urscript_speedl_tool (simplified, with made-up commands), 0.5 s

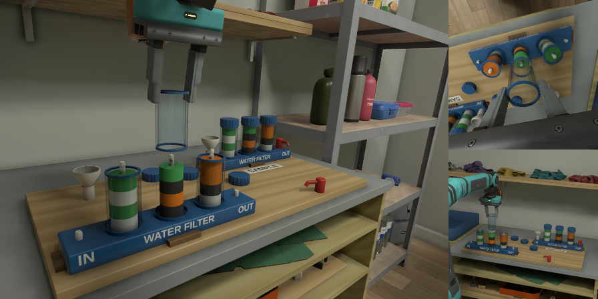R -73 31 433, -12 98 16, -79 0 -61, 47. Camera 267, 1 25 97, 100 -5 0

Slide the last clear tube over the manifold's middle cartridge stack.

speedl(in_tool([0.012, 0.000, 0.060, 0.00, 0.00, 0.00]), a=5)
rq_move(158)
